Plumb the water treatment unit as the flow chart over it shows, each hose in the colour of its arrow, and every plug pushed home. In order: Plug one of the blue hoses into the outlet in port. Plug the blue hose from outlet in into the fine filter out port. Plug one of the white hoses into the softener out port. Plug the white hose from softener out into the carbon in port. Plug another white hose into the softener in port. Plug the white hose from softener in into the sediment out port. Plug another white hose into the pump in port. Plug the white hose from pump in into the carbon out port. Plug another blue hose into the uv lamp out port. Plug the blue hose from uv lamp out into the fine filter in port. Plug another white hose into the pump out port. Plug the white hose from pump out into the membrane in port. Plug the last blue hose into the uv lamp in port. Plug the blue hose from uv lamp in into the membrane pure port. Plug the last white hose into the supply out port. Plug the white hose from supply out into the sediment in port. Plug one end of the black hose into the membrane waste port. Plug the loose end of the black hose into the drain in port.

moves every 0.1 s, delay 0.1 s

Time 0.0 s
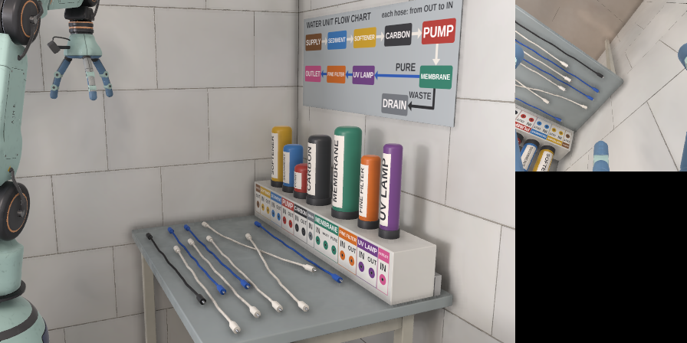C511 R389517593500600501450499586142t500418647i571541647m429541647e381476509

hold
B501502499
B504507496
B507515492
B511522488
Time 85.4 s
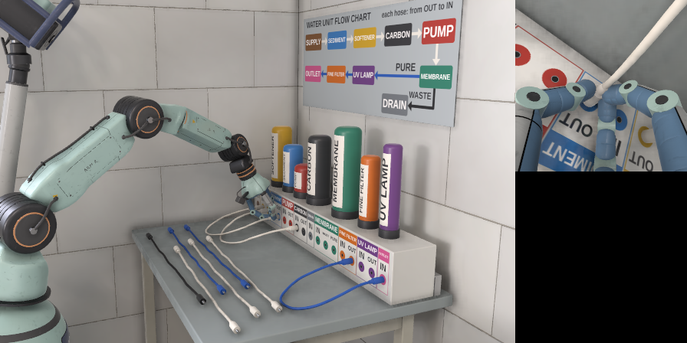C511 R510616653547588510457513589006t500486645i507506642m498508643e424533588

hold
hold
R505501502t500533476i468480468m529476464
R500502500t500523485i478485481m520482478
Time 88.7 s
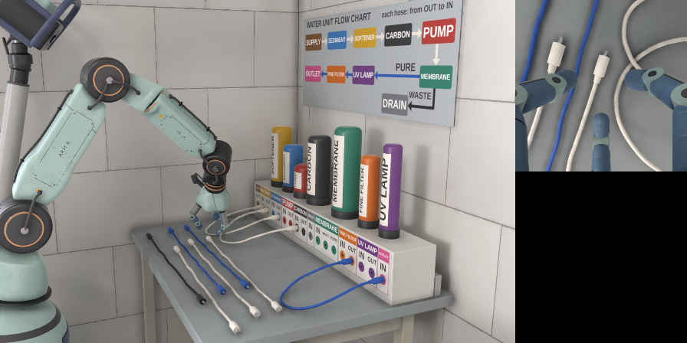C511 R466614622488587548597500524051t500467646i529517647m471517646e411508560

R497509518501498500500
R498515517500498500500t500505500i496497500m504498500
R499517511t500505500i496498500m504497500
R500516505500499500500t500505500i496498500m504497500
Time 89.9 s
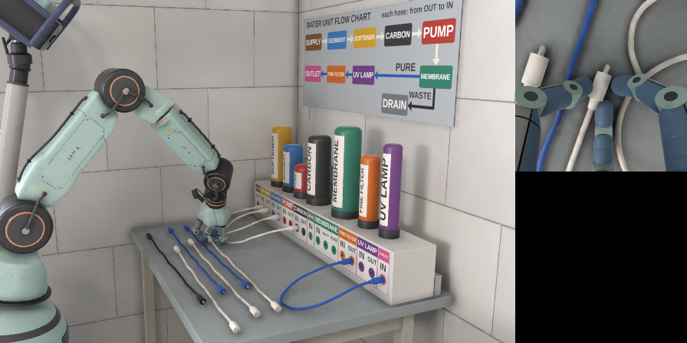C511 R465627629487586548596500527017t500483646i517510647m491509643e418514566

Ri496497500
Ri495498500
Rt500499501i495498500
Rt500505498i491495495m501496500
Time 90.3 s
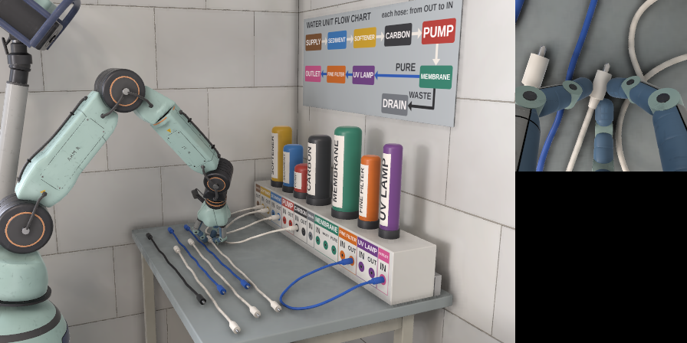C511 R465627629487586548596500527013t500482646i513507647m492508643e418514566

Rt500519490i475485481m517486488
Rt500523487i472483476m521484483
Ri476484480
Rt500522488i479483482
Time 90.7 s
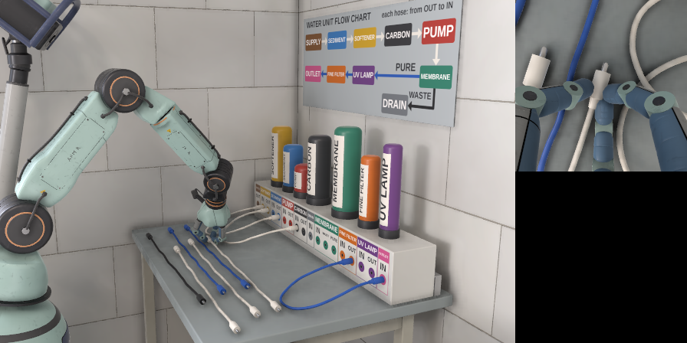C511 R465627629486586548596500527007t500484645i506507644m494507642e418514566

R501506501i477483480m519485484
Rt500523487i476483478m520484483
Ri475483477m521484482
Rt500524486i475482476m522484481
Rt500525485i474482475m522483480
Ri473481474m523483479
R501504501t500526484i473481473m524482478
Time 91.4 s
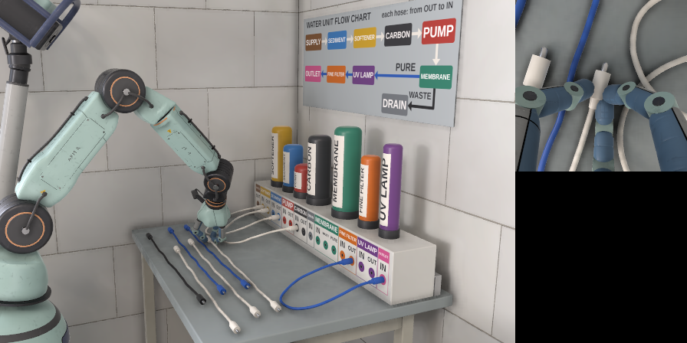C511 R464627629486586548596501527006t500484644i506507644m495507642e419515566

R502492501500501500500t500527484i472480472m524482477
R503478501500504500500t500527483i471480471m525482476
R504469501499513501500t500528482i471480470m526481475
R506467501499523502500t500523486i475482477m521483481
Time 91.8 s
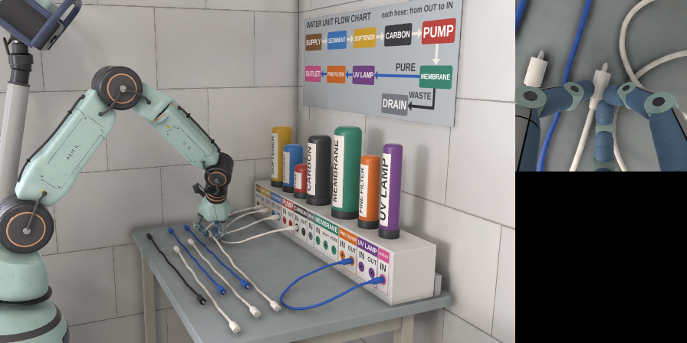C511 R466621629488586549597501522006t500484644i505507644m495507642e417513565

R512470501499527503500
R518474502499528503500t500525485i474481475m523482479
R523481503499527503500t500528482i471479469m526481474
R527487504500527503500i471479470m526481475
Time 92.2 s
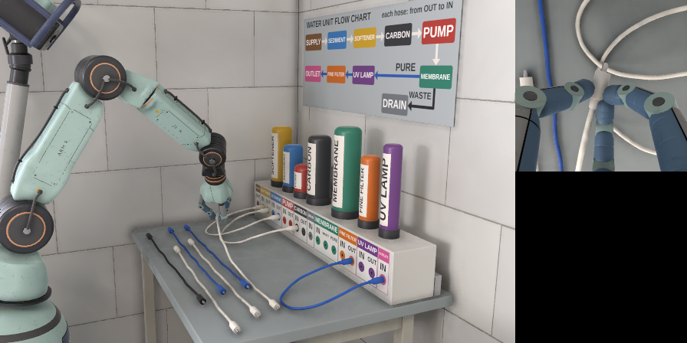C511 R472609630504587549598506482006t500484644i505507644m495507642e409507561

R530493504500528503500t500523486i475482477m521483481
R530498504501528503500t500523487
R529502504501527503500t500525485i474481474m523482479
R529503505501526502500t500528482i471479469m526481474
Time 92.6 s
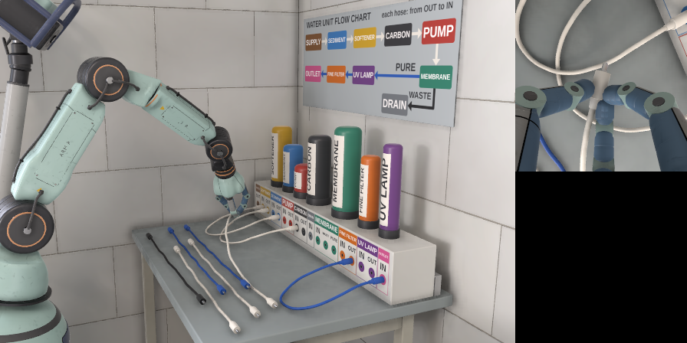C511 R485606632519587546583511445006t500484644i505507644m495507642e410508562

R527505506501525502500t500531479i468478465m529479470
R525507506502524502500t500532477i467477462m530478467
R522509506502522501500
R521509507502521501500t500529481i469478467m527479472
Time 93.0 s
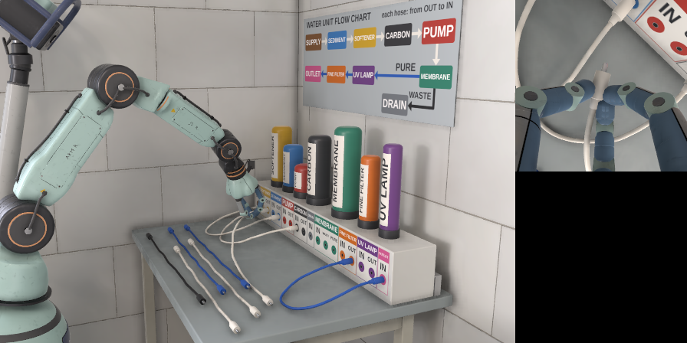C511 R497609634531587538557515420006t500485644i505507644m495508642e414512567

R519510508502521501500t500531478i467477462m530478467
R517512508501520501500t500527482i471479469m526480474
R514512507501515501500t500522487i475482477m521483481
R511510505501510500500
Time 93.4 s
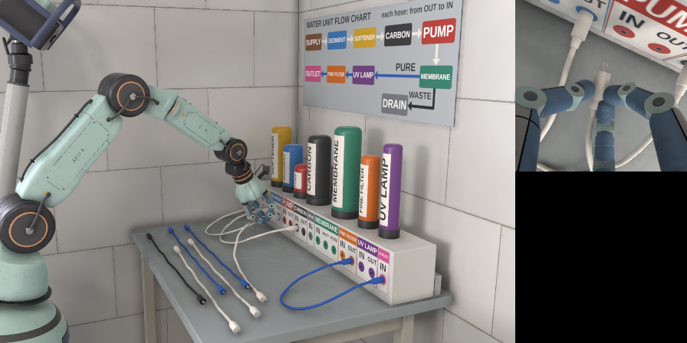C511 R505613638539587530532518407006t500485644i505507644m495508642e419517572

R506505502501505500500
R502502501
hold
hold
R504501501500502500500
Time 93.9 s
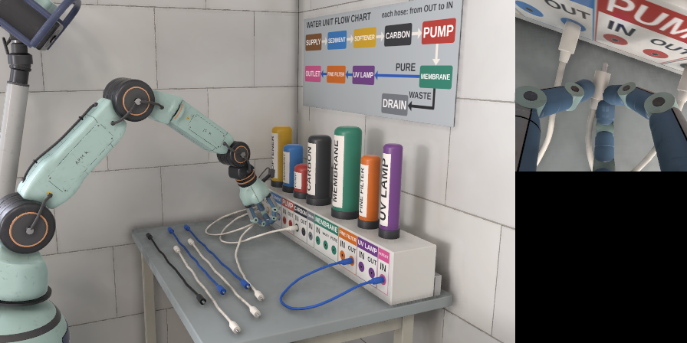C511 R507616639540587529526519405006t500485644i505507644m495508642e421520574

R508501503501503500500
R509502504501503500500
R509502504500503500500
R508501503
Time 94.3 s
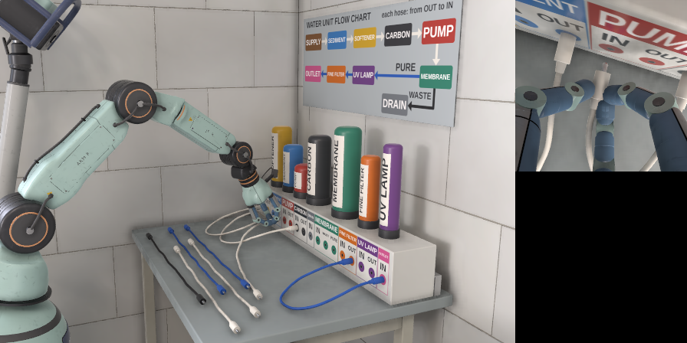C511 R510616640541587528522520405006t500485644i505507644m495508642e423522575

R507500503
R506500502
R505500502
R505500502
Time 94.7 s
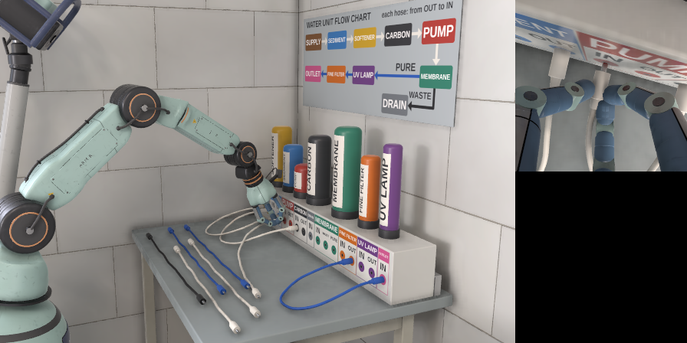C511 R513616641541587527521520404006t500485644i505507644m495508642e425525577

R506500502t500526484i472480472m524481477
R507500503t500529481i469478467m528479472
R508500503t500532478i467477462m530478467
R509500504m531478467
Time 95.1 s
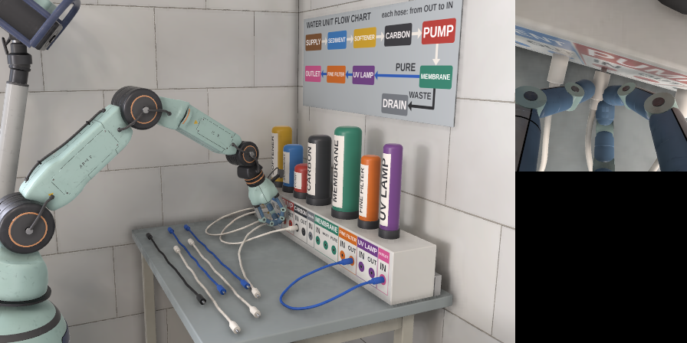C511 R514616641541587527521520404006t500485644i505507644m495508642e425526577

R510501504
R510501504
R510500503501500499500
R510501503
